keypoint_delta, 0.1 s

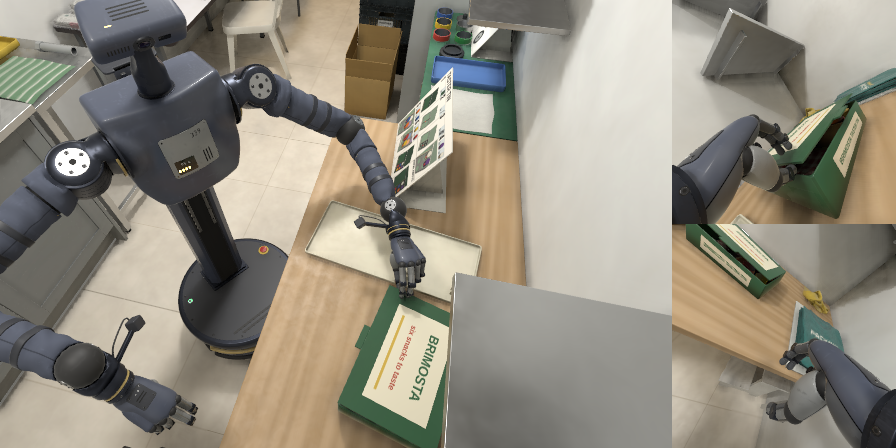R -335 867 166, 1 100 0, 92 -1 -40, 60, tips 15 9 124, 23 84 125, 6 84 126, -10 40 66, -21 39 60. L 170 899 448, 3 72 -69, -20 68 70, 22, tips 15 -28 124, 24 -66 125, 7 -65 126, -10 -40 66, -21 -39 59. Base. Camera 1002, 0 81 59, 100 0 0

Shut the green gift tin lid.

R500500500495500502504500498t500500500i500500500m500501500r500500500l500500500 L503505506501497497499503503t500499501i499501500m500500500r500500500l500500500 B500500500
